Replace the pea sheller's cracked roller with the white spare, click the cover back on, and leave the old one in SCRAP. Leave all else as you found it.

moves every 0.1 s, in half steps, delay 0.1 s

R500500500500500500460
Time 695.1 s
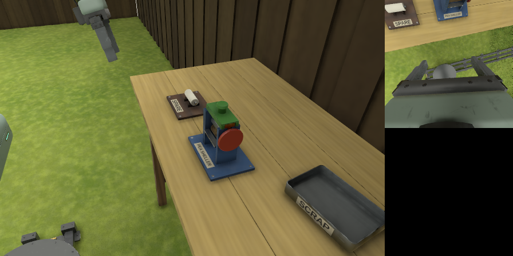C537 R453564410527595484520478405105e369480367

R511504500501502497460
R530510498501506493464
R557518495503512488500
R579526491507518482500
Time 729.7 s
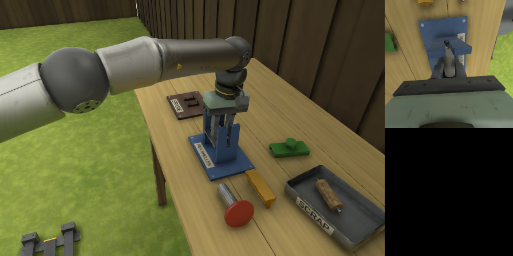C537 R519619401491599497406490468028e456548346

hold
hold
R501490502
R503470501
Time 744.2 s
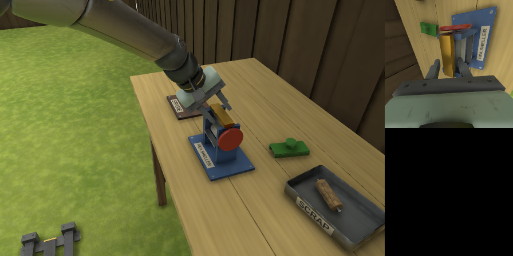C537 R519604405554582519422557473054e438510333

R495492498
R487478495
R484460489507506501500
R490444487516516506500
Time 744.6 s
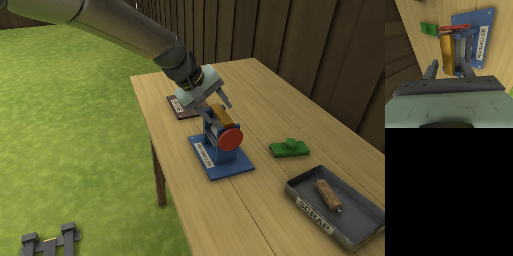C537 R517599403554582519422557476054e435506331

R508440488522520510500
R532444488525522511500
R551460486526522510500
R562478488526522510500
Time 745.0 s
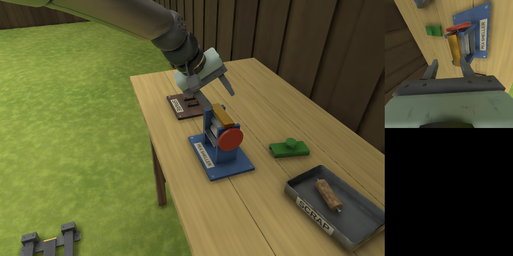C537 R521588401552582525416554496054e436505324

R569496489526522510500
R570514491526522510500
R567526492526524510500
R564534496525524511500
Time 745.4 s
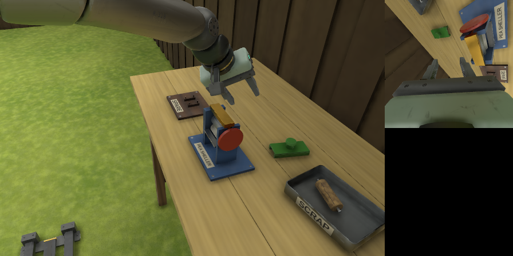C537 R536588398550580532413545521054e445515321

R559540496525522511500
R556546497526522508500
R553550496526522508500
R549554498526522510500
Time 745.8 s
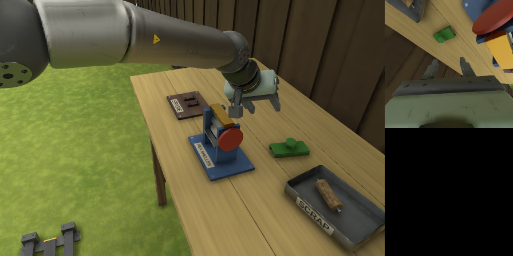C537 R549598398550578539416532544054e453528321

R548556499526524510500
R544556500524524509500
R541558504524522509500
R539558504526522508500
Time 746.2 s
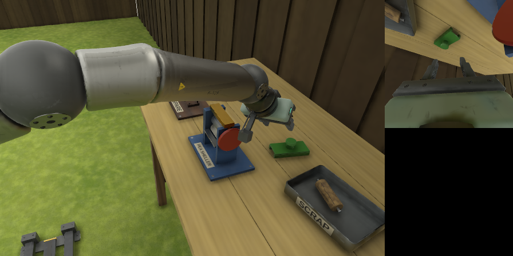C537 R561612398551573545425512565054e459542322

R533550505523518507500
R523536507516514506500
R513520505508508503500
hold
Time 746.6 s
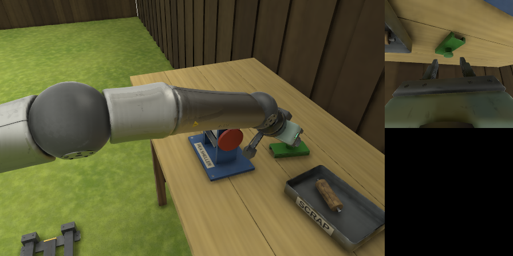C537 R566620399553570549432500574054e462553324

hold
R500500500500500500500
hold
hold
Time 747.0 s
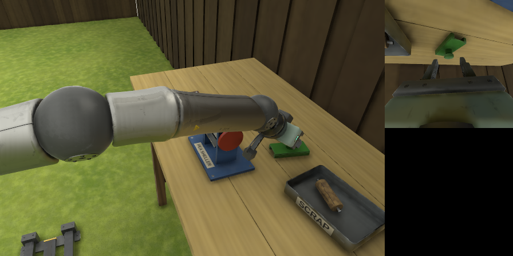C537 R566620399553569549432500574054e462553324

R506510508
R514522516
R520530520500502500500
R522526519
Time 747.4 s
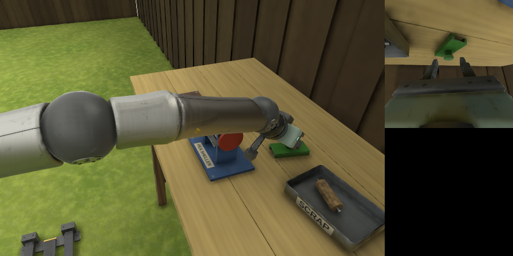C537 R568624401553570549432500574054e463560328

R519522518
R514518511
R507510506
hold
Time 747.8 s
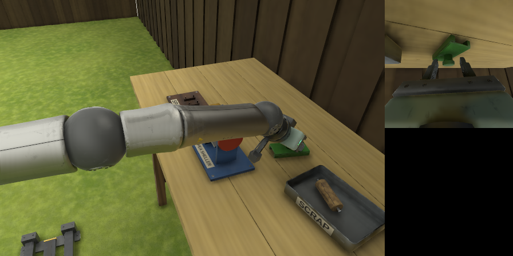C537 R572628404553570548433500574054e462568334

hold
hold
R500500500500500500460
R500500500500500500460
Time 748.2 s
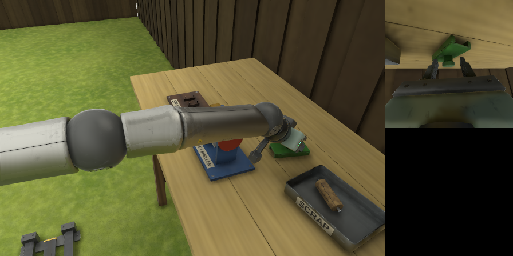C537 R572628404553569548433500574034e462568334

R500500500500500500460
R500500500500500500490
R500498500500500500490
R501484497500502500490
R501466493500504500500
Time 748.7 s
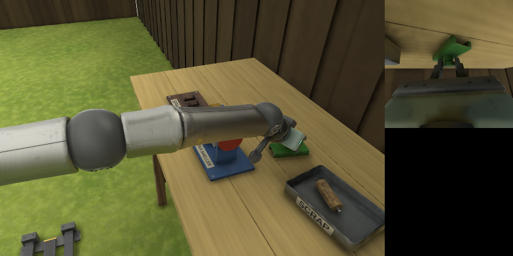C537 R572628404553570548433500574028e462567334

R500446476500514500500
R496432460500526500500e490402474
R486422449500532500500
R476422447500536500500
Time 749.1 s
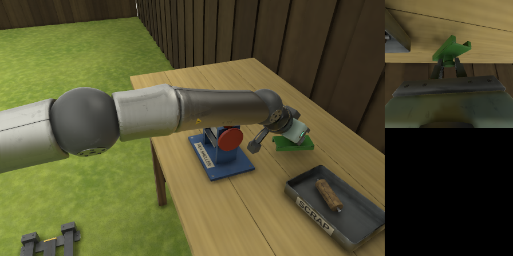C537 R571615398560569540444500583028e460547330

R464426454501538502500
R456430465499540503500
R447438475498540501500
R440444487500538500500
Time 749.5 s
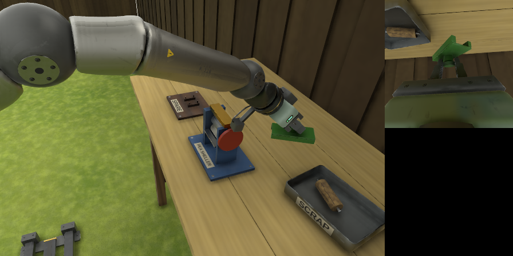C537 R561598388570569519474500596028e446522339

R435454496500538500500
R434466505498540501500
R432474515498540501500
R432480519498538501500
